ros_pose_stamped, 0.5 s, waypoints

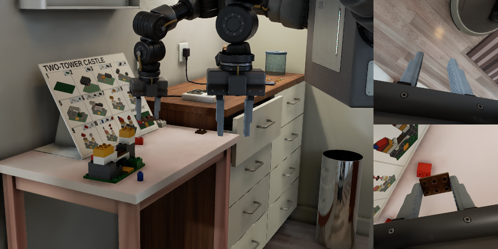R 565 -386 95, 4 -15 -99, -96 -29 0, 47. L 369 191 197, 0 0 -100, -100 2 0, 41. Base. Camera 500 1151 441, -4 -97 -24, -100 4 1
right_pose: {position: {x: 0.5649, y: -0.3861, z: 0.0945}, orientation: {x: 0.802, y: -0.592, z: 0.061, w: 0.047}}
right_gripper: {position: 0.0466}
left_pose: {position: {x: 0.3691, y: 0.1911, z: 0.1969}, orientation: {x: -0.700, y: 0.714, z: 0.000, w: 0.000}}
left_gripper: {position: 0.0413}
base: {forward: 0.0000, left: 0.0000, turn_left: 0.000}

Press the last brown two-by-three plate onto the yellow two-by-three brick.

right_pose: {position: {x: 0.6273, y: -0.2134, z: 0.1319}, orientation: {x: 0.919, y: -0.386, z: 0.071, w: 0.029}}
right_gripper: {position: 0.0369}
left_pose: {position: {x: 0.3690, y: 0.1913, z: 0.1967}, orientation: {x: -0.700, y: 0.714, z: 0.000, w: 0.000}}
